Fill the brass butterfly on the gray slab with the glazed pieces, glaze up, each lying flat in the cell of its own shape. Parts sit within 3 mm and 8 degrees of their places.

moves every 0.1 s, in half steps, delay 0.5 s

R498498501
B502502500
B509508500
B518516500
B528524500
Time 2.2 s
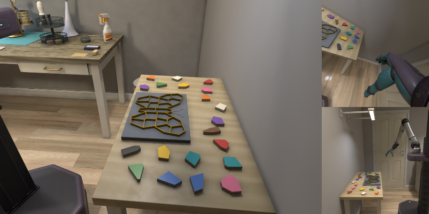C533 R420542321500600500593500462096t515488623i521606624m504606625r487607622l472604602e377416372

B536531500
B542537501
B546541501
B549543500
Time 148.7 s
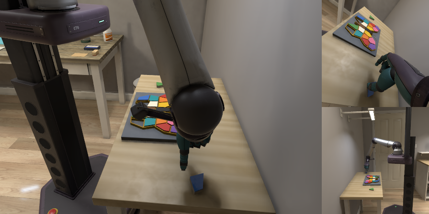C533 R516593341500600500518500598042t515508624i515585625m507544574r490540566l478539560e482476363

R504516499499486498500
R500506500499494498500
hold
hold
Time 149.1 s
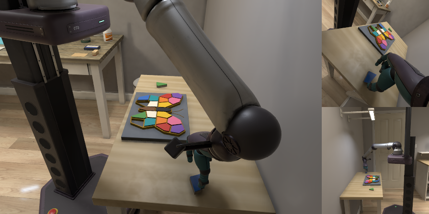C533 R521598331500600500475500597042t515508624i515585625m507544574r490540566l478539560e484498363

hold
hold
hold
R498496504
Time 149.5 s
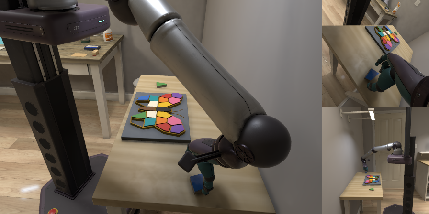C533 R522601331500600500465500594042t515508624i515585625m507544574r490540566l478539560e484509364

hold
hold
R498498504
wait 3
R497512502t500504500i500494500
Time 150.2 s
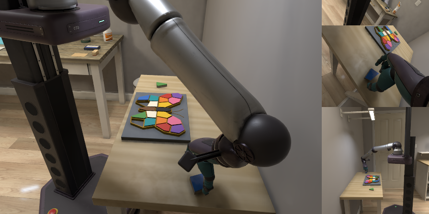C533 R522601331500600500465500594042t515508624i515585625m507544574r490540566l478539560e484508364

R498522504
R498528504t500504500i500494500
R498522504t500504500i500495500
R497514502i500495500
Rt500503500i500495500
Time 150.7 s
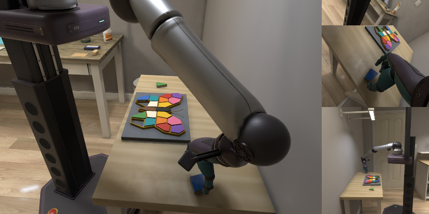C533 R522601331500600500465500594042t515508624i515585625m507544574r490540566l478539560e484508365

Rt500504500i500495500
Rt500504500i500496500
Rt500504500i500496500
R498496501t500505500i500496500
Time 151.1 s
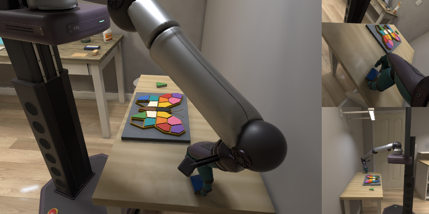C533 R522605332500600500465500594034t515512624i515578625m507544574r490540566l478539560e483513364

R498482501t500502500i500498500
R497464502500502500500t501506499i501494499m500500498r500500499l501500499
R489442513500516500500t501508498i502492498m500500497r500500497l501500497
R480430527500532500500i501492498m500500497
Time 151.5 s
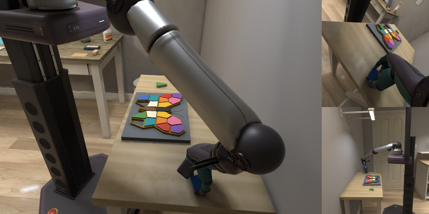C533 R522606332500600500465500594026t515517625i515572625m507544574r490540566l478539560e483514364

R465438548500550500500t500509499i501491499m500500497r500500497
R451454568500564500500m500500497r500500497l501500498
R439474586500574500500m500500497l501501498e495358521
R431486595500582500500i501491498m500500497r500500497l500501498
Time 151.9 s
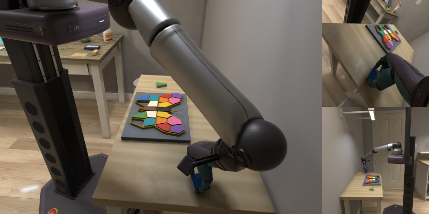C533 R522602332500600500467500594024t515518624i515571625m507544572r490540564l479539558e485507365

R427494600503584500500t501509499m500500497r500500497l500500498
R424496603503586500500
R427498603503584500500m500500497r500501498l500501498
R427498603500584500500
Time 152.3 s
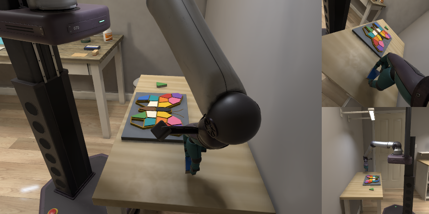C533 R516594341500600499499501600024t515519624i515571626m507544569r490540561l479540555e488482369

R427498603500584500500
R424498603500586500500m500501498r499501499l500501499
R424500603501586502500
R424502603503584500500
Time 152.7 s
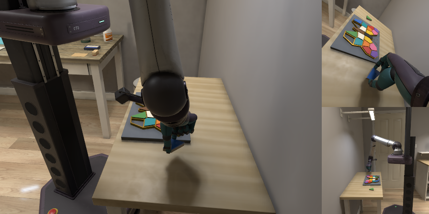C533 R504593357501600500546500589024t515518625i515570625m507544565r491540558l479540553e483464370

R429510596501584502500r500501499l500500499e501520484
R435518587501582502500e527550493
R449522562500568503500
R464522539497548502500
